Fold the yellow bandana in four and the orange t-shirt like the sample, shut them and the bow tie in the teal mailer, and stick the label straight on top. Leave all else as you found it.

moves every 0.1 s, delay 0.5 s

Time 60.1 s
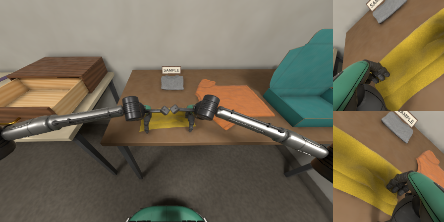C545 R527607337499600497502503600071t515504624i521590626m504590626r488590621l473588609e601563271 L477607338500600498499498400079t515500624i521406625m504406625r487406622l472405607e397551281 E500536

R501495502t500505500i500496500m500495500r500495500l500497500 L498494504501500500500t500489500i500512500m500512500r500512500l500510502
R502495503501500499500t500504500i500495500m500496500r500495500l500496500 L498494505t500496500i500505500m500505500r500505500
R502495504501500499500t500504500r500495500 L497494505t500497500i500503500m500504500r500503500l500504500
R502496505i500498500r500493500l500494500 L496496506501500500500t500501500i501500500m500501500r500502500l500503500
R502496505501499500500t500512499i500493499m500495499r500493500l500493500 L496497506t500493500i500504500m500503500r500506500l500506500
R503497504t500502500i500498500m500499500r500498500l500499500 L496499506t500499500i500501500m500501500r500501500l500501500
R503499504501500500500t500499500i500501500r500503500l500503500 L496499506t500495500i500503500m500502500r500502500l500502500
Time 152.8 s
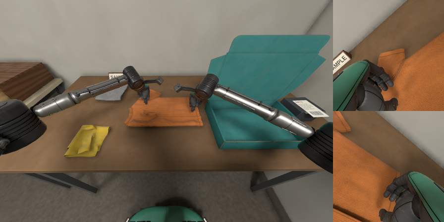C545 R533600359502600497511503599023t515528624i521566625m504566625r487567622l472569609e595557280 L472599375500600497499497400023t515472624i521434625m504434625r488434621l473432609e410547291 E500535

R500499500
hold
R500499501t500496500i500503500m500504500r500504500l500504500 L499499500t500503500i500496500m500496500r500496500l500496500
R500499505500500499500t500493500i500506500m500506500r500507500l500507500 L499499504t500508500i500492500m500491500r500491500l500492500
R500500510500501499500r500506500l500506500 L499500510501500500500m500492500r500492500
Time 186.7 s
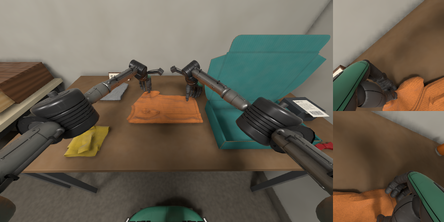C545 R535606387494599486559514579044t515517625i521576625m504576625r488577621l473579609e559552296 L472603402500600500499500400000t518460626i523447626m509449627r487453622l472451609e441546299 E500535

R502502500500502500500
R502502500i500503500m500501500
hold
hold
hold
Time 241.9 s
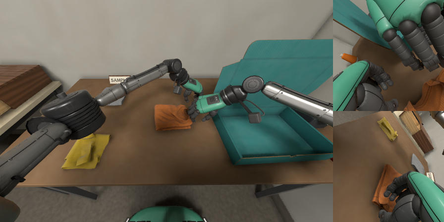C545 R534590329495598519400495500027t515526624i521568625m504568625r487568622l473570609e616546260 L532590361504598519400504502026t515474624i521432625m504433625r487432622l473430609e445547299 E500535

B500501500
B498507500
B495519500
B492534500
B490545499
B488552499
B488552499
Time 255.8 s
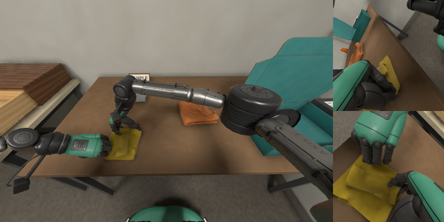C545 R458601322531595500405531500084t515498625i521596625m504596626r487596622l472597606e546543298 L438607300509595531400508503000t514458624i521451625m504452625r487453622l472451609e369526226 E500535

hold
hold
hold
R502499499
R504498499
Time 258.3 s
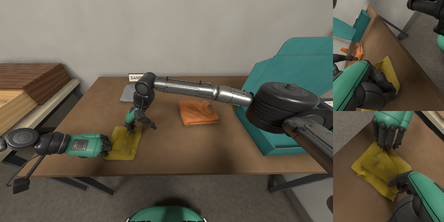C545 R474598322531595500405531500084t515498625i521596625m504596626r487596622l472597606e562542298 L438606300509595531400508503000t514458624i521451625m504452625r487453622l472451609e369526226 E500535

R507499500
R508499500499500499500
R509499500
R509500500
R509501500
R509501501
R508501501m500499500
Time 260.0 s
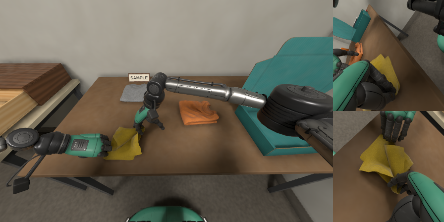C545 R483599322531595499405531500083t515498625i521596625m504596625r487596622l472597606e569543297 L438606300509595531400508503000t514458624i521451625m504452625r487453622l472451609e369526226 E500535

hold
hold
hold
hold
hold
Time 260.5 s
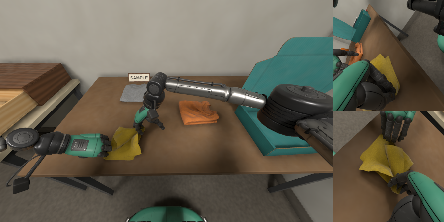C545 R482599322532595499405532500083t515498625i521596625m504596625r487596622l472597606e569543297 L438606300509595531400508503000t514458624i521451625m504452625r487453622l472451609e369526226 E500535

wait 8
Rm500500499
hold
hold
hold
hold
hold
Rm500499501
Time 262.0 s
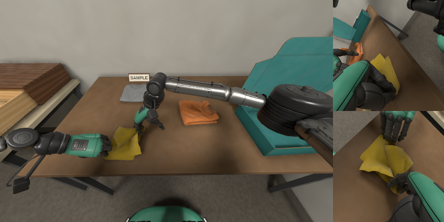C545 R482599322532595499405532500083t515498625i521596625m504596625r487596622l472597606e569543297 L438606300509595531400508503000t514458624i521451625m504452625r487453622l472451609e369526226 E500535

hold
hold
hold
hold
hold
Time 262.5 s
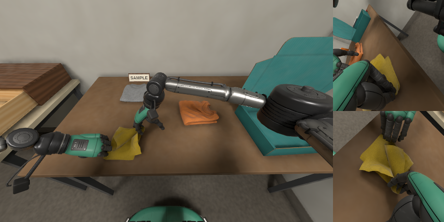C545 R482599322532595499405532500083t515498625i521596625m504596625r487596622l472597606e569543297 L438606300509595531400508503000t514458624i521451625m504452625r487453622l472451609e369526226 E500535

hold
hold
hold
hold
hold
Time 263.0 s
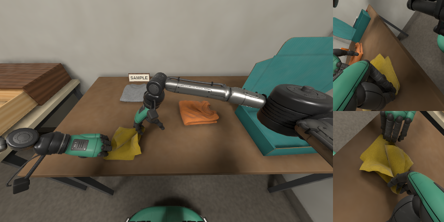C545 R482599322532595499405532500083t515498625i521596625m504596626r487596622l472597606e569543297 L438606300509595531400508503000t514458624i521451625m504452625r487453622l472451609e369526226 E500535

hold
hold
hold
hold
Rm500500499
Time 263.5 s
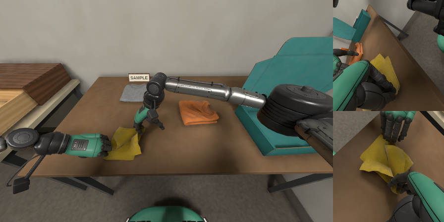C545 R482599322532595499405532500083t515498625i521596625m504596626r487596622l472597606e569543297 L438606300509595531400508503000t514458624i521451625m504452625r487453622l472451609e369526226 E500535

hold
R501498500
R501496500
R501495500501501501500
R501495500m500500501
R502494500
R504494500m500499501
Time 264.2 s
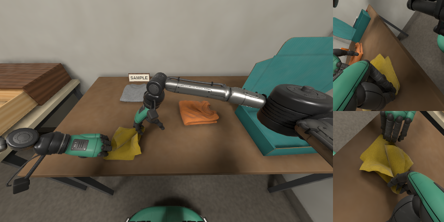C545 R482599322532595499405532500083t515498625i521596625m504596625r487596622l472597606e569543297 L438606300509595531400508503000t514458624i521451625m504452625r487453622l472451609e369526226 E500535

R505495500
R505496500
R506496500
R507496500m500498500e507495499
R508497500
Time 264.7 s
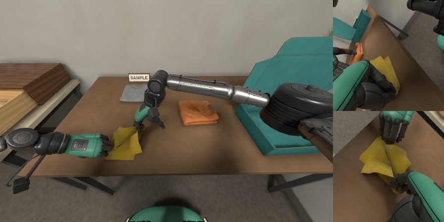C545 R483596321531595500405531501084t515498625i521596625m504597625r487596622l472597606e570542296 L438606300509595531400508503000t514458624i521451625m504452625r487453622l472451609e369526226 E500535

R507497500
R507497500
R506497500
R506498500m500497500
R505499500
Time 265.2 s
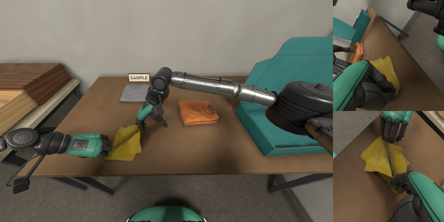C545 R486594321531595500405531501084t515498625i521596625m504597626r487596622l472597606e573540296 L438606300509595531400508503000t514458624i521450625m504452625r487453622l472451609e369526226 E500535

R505499500 L500502500
R504499501m499497499r501500500
L499501500
hold
Rr500500499
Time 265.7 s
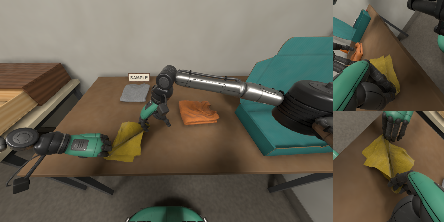C545 R489593321531595500405531501084t515498625i521596625m504597626r487596622l472597606e576540295 L438606300509595531400508503000t514458624i521450625m504452625r487453622l472451609e369526225 E500535

hold
Rm499497501
hold
hold
L499502500
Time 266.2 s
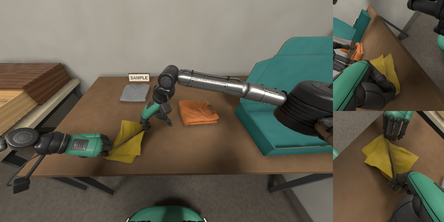C545 R491593321531595500405531501083t515498625i521596625m504596625r488597622l472597606e577539295 L438606300509595531400508503000t514458624i521450625m504452625r487453622l472451609e369526226 E500535

Rm500497500r501500501
hold
R500500500
hold
hold
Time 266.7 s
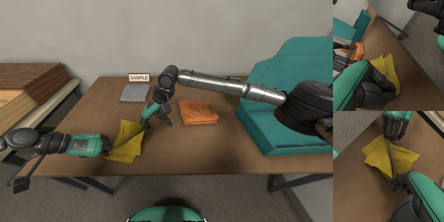C545 R491593321531595500405531501083t515498625i521596625m504596625r487596621l472597606e577539295 L438606300509595531400508503000t514458624i521450625m504452625r487453622l472451609e369526226 E500535

hold
hold
Rr500499500
hold
hold
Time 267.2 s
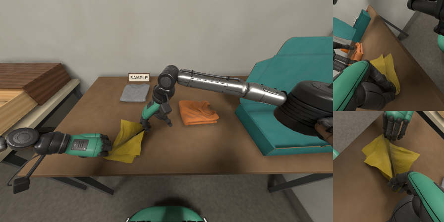C545 R490593321531595500405531501083t515498625i521596625m504596625r488597622l472597606e577540295 L438606300509595531400508503000t514458624i521450625m504452625r487453622l472451609e369526226 E500535

hold
hold
Rr499500499
hold
hold
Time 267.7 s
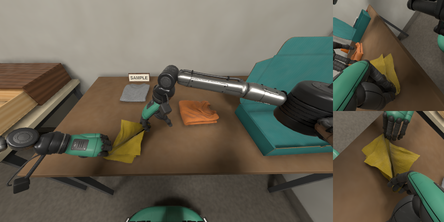C545 R490593321531595500405531501083t515498625i521596625m504596625r488596622l472597606e577540295 L438606300509595531400508503000t514458624i521450625m504452625r487453622l472451609e369526226 E500535

hold
Rm500501500r501500501
Rm500502500 L500501500
hold
hold
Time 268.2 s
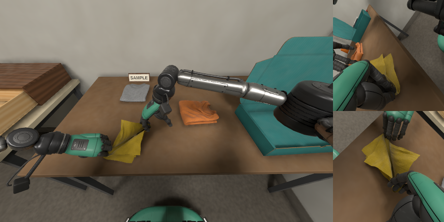C545 R490593321531595500405531501083t515498625i521596625m504595625r487596621l472597606e577540295 L438606300509595531400508503000t514458624i521450625m504452625r487453622l472451609e369526226 E500535

hold
hold
hold
hold
hold
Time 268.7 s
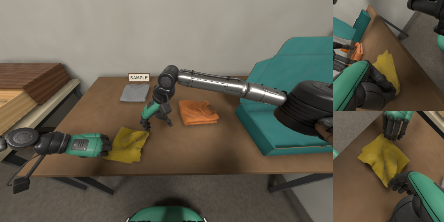C545 R491593321531595500405531501083t515498625i521596625m504595625r488596622l472597606e577539295 L438606300509595531400508503000t514458624i521450625m504452625r487453622l472451609e369526226 E500535

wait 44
R499497500500502500500
R498495501500504500500
R496492501500505500500
R495492501500506499500
R495491501500507499500
R495491501500507499500
R494491501500508500500
R493493501500509499500
R493497501500509499500
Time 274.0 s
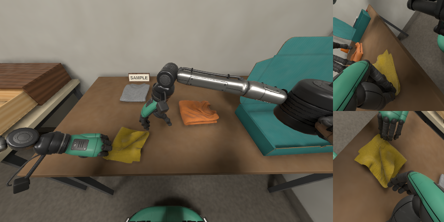C545 R490590322531595498405531506083t515498625i521596625m504595625r488596622l472597606e577539295 L438606300509595531400508503000t514458624i521450625m504452625r487453622l472451609e369526226 E500535

R493499500500509499500
R493500500500510500500
R492499500500511500500
R492500500500511500500e495495501
R491500499500511500500
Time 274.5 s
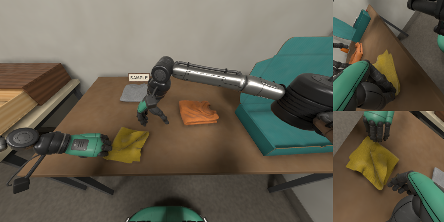C545 R487587322532595494408533520083t515498625i521596625m504595625r488596622l472597606e574536296 L438606300509595531400508503000t514458624i521450625m504452625r487453622l472451609e369526226 E500535

R491500499500512500500
R491500498500512500500
R491500498500512500500 L499502500
R490500498500512500500
R490500498499512500500 L499501500
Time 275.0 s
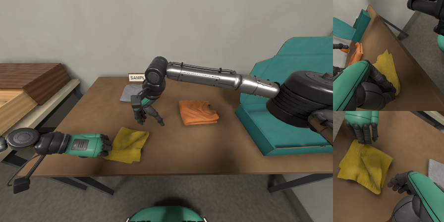C545 R483587322531594488413533536083t515498625i521596625m504595625r488596622l472597606e571535297 L438607300509595531400508503000t514458624i521450625m504452625r487453622l472451609e369526226 E500535

R490500498500512500500
R490500498500512500500
R490500498500512500500
R490501498500512500500
R490501497500512500500
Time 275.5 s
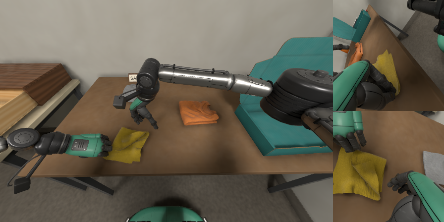C545 R478587321527594481423533554083t515498625i521596625m504595625r488596622l472597606e567534298 L438607301509595531400508503000t514458624i521450625m504452625r487453622l472451609e369526226 E500535

R490501497500512500500
R490500497500512500500e489495501
R491500497500511500500
R491500497500510500500
R491501497499510500500
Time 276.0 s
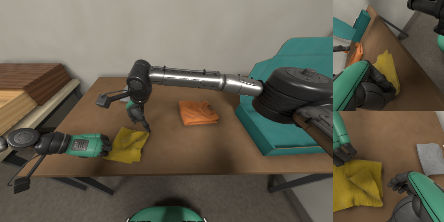C545 R473587320523594476436533569083t515498625i521596625m504595625r488596622l472597606e562534299 L438607301509595531400508503000t514458624i521450625m504452625r487453622l472451609e369526226 E500535

R491501497499510500500
R491502498500509500500
R492504498500507500500
R492510498500504500500
R492516497
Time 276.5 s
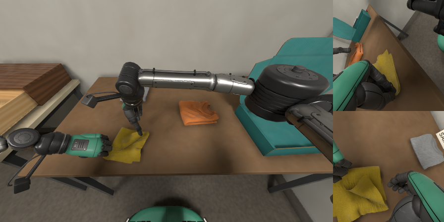C545 R468588318518594472451533580083t515498625i521596625m504595625r488596622l472597606e557533299 L438607301509595531400508503000t514458624i521450625m504452625r487453622l472451609e369526226 E500535

R495519497
R498517498
R500515498
R500512498
R501507498
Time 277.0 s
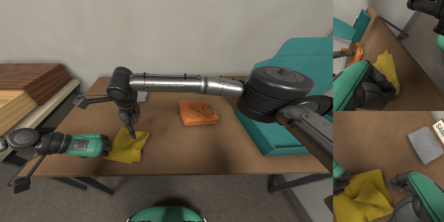C545 R463591317514594469461534585083t515498625i521596625m504595625r488596622l472597606e552534299 L438607301509595531400508503000t514458624i521450625m504452625r487453622l472451609e369526226 E500535

hold
R500500500
hold
hold
hold
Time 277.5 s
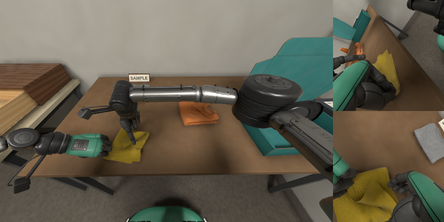C545 R463598316514594469461534585083t515498625i521596625m504595625r488596622l472597606e551538299 L438607301509595531400508503000t514458624i521450625m504452625r487453622l472451609e369526226 E500535

hold
R500500501
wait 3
R500500498
R501500496
R502500495
R503500494e502496501
R503500493
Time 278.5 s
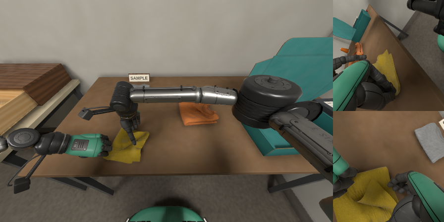C545 R463599316514594469461534586083t515498625i521596625m504595625r488596622l472597606e551538299 L438607301509595531400508503000t514458624i521450625m504452625r487453622l472451609e369526226 E500535

R503500492
R503500491500500499500
R503500491
R504500491
R504500491
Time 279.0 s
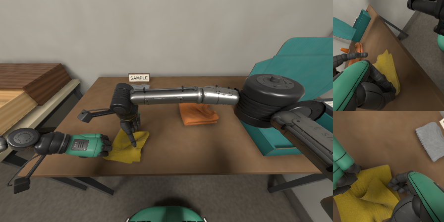C545 R463599313514594469461534586083t515498625i521596625m504595625r488596622l472597606e552538299 L438607301509595531400508503000t514458624i521450625m504452625r487453622l472451609e369526226 E500535

R504499491
R504499491
R504499491
R504499491
R504498491
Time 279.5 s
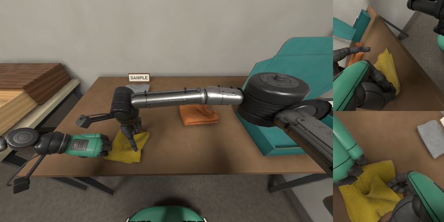C545 R465599309515594469461534586083t515498625i521596625m504595625r488596622l472597606e554537299 L438606300509595531400508503000t514458624i521450625m504452625r487453622l472451609e369526226 E500535

R504498492
R503498493
R503499494
R503499495
R503499496
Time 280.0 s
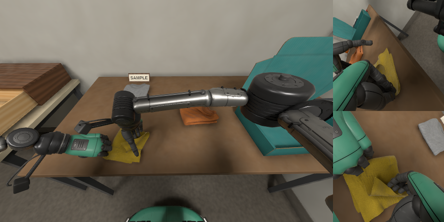C545 R467598304515594469461534586083t515498625i521596625m504595625r488596622l472597606e556537299 L438606300509595531400508503000t514458624i521450625m504452625r487453622l472451609e369526226 E500535

R501499497
hold
hold
hold
hold
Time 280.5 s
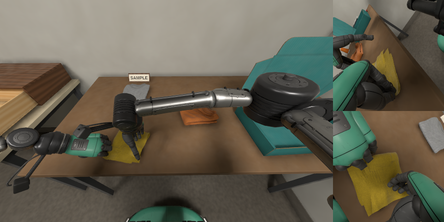C545 R469597301515594469461534586083t515498625i521596625m504595625r488596622l472597606e557537299 L438606300509595531400508503000t514458624i521450625m504452625r487453622l472451609e369526226 E500535

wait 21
R501492500500498500500i500499500m500499500l500502499 L500499500
R503485501500497501500t500505500i500493500m500493500r500494500l500497501 L499497499499500500500t502496498i500502499m500497500r499496501l499495501
R504480502500495501500t500511500i500488500m500488500r500489500l500493503 L499494499t501511500i501487502m500485501r499482502l497485502
R506480502501494501500i500489500r500489500l500494503e508488499 L499492499499501500500t501524501i502473501m499476502r499473501l499473501
R507484502501492501500t500508500i500495500m500495500r500496500l500492502 L500491499t501527500i500475500m500476500r500473499l501473500
R508489504501491501500t500503500i500498500m500498500r500497500 L499490499499501500500i499479498r501483498
R510494506501490501500t500503500i500499500l500496500 L500491499i499489498m501489499r501491498l502490498
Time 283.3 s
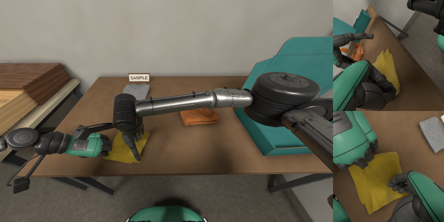C545 R469596300515594469460534585083t515498625i521596625m504595625r488596622l472597606e558536299 L438606300509595531400508503000t514458624i521450625m504452625r487453622l472451609e369526226 E500535

R511494508502489502500t500504500i500496500m500498500l499500499 L500491500498500501500t500503500l501496499
R513494511502488502500t500500499i500499500m500499500l499505499 L500492500498500501500
R515495513502488502500t500503500i500498500m500498500l499503498 L500492500498501500500
R517495515502487503500t500499500i500501500m500501500l499502498 L500493501497501500500
R518496517502487503500i500501500m500501500l500497500 L500494502496501501500
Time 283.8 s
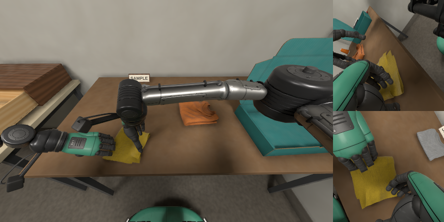C545 R472589302517595472450532580060t515509625i521584625m504584625r488586622l473586610e563533299 L437603300509595530400508504043t515484624i521426626m503426625r487423622l471421610e369525225 E500535

R520496519502486503500m500501500l500501499 L501495502496501501500
R521497521502486502500 L501495503496501501500
R522497523502486502500l500502499 L501495504496502501500
R522497524502485502500 L501495504496502501500
R523498524502485503500 L501496505496501501500
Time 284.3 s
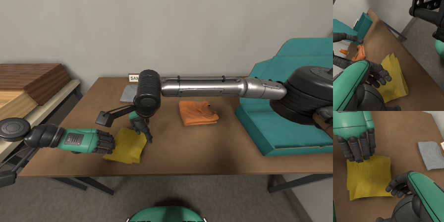C545 R479586308518596479433527569055t515512625i521582625m504582625r488584622l473585610e573533297 L437599300509596526400508505052t515487624i521420625m504420625r487419621l472417609e369525225 E500535

R523499524502485503500 L502496506496501501500
R524499524502486503500e514502493 L503496506496502501500
R523500523502486502500 L502496506496502501500
R523500523502487503500 L502497507496501501500
R523502523501487503500 L503497508496501501500
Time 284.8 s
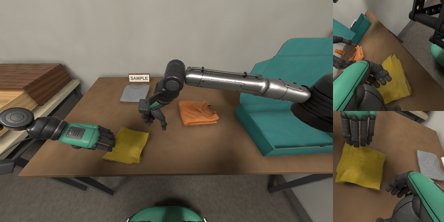C545 R490585319518597487417522551057t515511625i521582625m504583625r488584622l473585609e584535292 L438597301508598519400506507052t515487624i521420625m504420625r487419621l472417609e369528228 E500535

R524503524500488503500 L503497508496501501500
R524504524500488502500 L503497508496501501500
R523504523501488503500 L503498508496501501500
R521505522501489503500 L503499508497501501500
R520505522501490502500 L503499508497501501500
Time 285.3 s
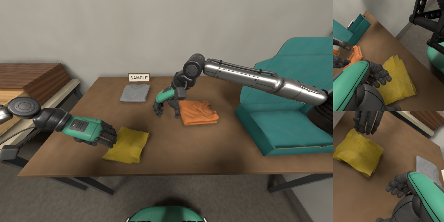C545 R501584331515599495406516529057t515511625i521583625m504583625r488584622l473586609e591537288 L439595304506599512401505509052t515487624i521420625m504420625r487419621l472417609e369532234 E500535

R519505520500491502500 L503499508497501501500
R518505519500491502500 L503499507497501500500
R517505517500492501500 L503500506498501500500
R514503515501493501500 L502499506498501501500
R512503512501495501500 L502499505
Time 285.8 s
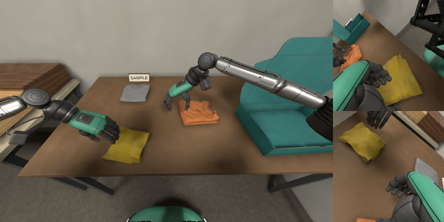C545 R513586343510599498401511509057t515511625i521583625m504583625r488584622l473586609e592540287 L440594308505600505401504511052t515487624i521420625m504420625r487419621l472417609e371538241 E500535

R507502507
R503501502500499500500
R500499500
hold
hold
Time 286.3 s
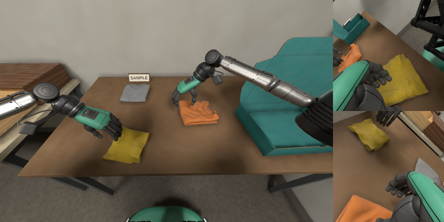C545 R522588352508600499400508494057t515511625i521583625m504583625r488584622l473586609e589542289 L441594311504600500401504513052t515487624i521420625m504420625r487419621l472417609e373542247 E500535

L500500500
R500502500e500497501 L501501500500501500500
R500505501 L503502500500502500500
R500508502500499500500 L504504500500503500500
R500511502500498500500 L506506501500504500500
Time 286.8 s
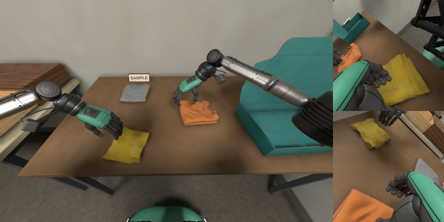C545 R523589354507600500401507492057t515511625i521583625m504583625r488584622l473586609e588543289 L442593312503600500401503513052t515487624i521420625m504420625r487419621l472417609e373542248 E500535

R500513502 L506509501500505500500
R500515502501498500500 L506510500500506500500
R499515502 L505511499500506500500
R500515502 L504512500500505500500
R500515501 L503512500500503500500
R500515500 L502512500500502500500
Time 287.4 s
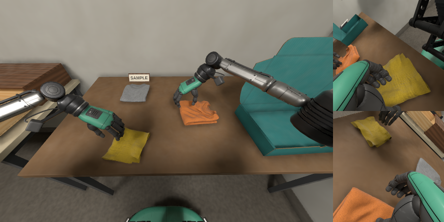C545 R523592355507600500401507491057t515511625i521583625m504583625r488584622l473586609e587543290 L443595312503600500401503517052t515487624i521420625m504420625r487419621l472417609e374544250 E500535

R500512500 L501512500
R500510500 L501511500500501500500
R500507500 L500507500
hold
hold
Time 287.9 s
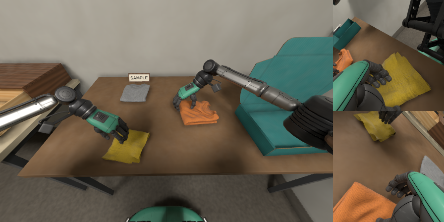C545 R523600356507600501401507489057t515511625i521583625m504583625r488584622l473586609e585546290 L446601312503600499403503525052t515487624i521420625m504420625r487419621l472417609e376547253 E500535

L500500499
hold
hold
hold
R500501500 L500500500
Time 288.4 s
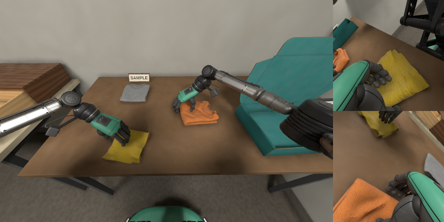C545 R523605356507600501401507489057t515511625i521583625m504583625r488584622l473586609e584549290 L446605312503600499404503527052t515487624i521420625m504420625r487419621l472417609e377549254 E500535

R500502500 L500501500
R500503500 L500502500
R500503500 L500503500
R501503499 L501503499
R501503499 L501503499
R501503500 L500502500
R500503500 L500503500
R500503500
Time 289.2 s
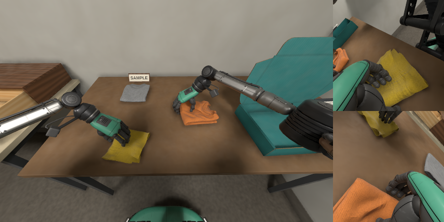C545 R523605356507600501401507489057t515511625i521583625m504583625r488584622l473586609e584549290 L446606312503600499404503527052t515487624i521420625m504420625r487419621l472417609e377549254 E500535

R500503500 L500502500
R500503500 Lt500499500
hold
R501503500
hold
